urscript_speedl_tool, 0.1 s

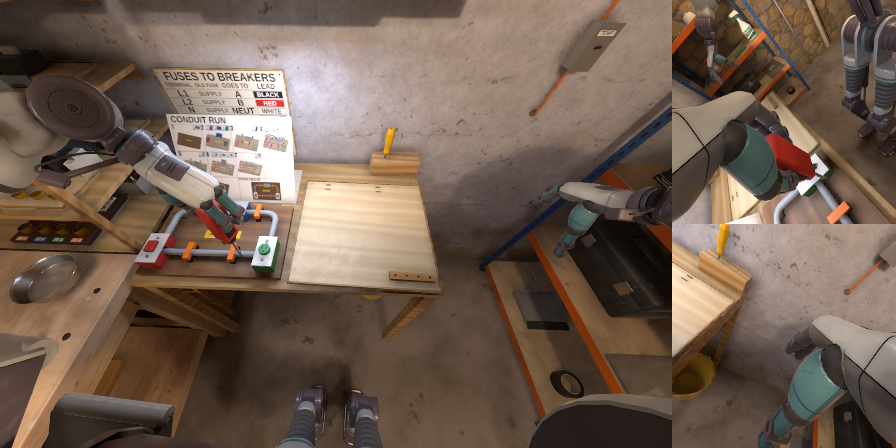R 527 457 322, 0 100 0, 9 0 100, 119, tips 21 -14 152, 30 130 154, 6 130 155. L -263 396 297, 1 99 10, -96 -1 26, 36, tips 22 -29 153, 34 -84 154, 9 -88 154. Base. Head 6 54. Camera 1519, 0 81 58, 100 0 0

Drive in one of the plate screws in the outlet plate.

speedl(in_tool([0.000, 0.000, 0.000, 0.00, 0.00, 0.00]), a=5) # right
rq_move(0) # right
set_thumb([0.000, 0.000, 0.000]) # right
set_index([0.000, 0.000, 0.000]) # right
set_middle([0.000, 0.000, 0.000]) # right
speedl(in_tool([-0.033, -0.116, 0.013, 0.05, 0.02, 0.46]), a=5) # left
rq_move(210) # left
set_thumb([0.000, 0.000, 0.000]) # left
set_index([0.000, 0.000, 0.000]) # left
set_middle([0.000, 0.000, 0.000]) # left
set_base([0.000, 0.000, 0.00])
set_head([0.00, 0.00])
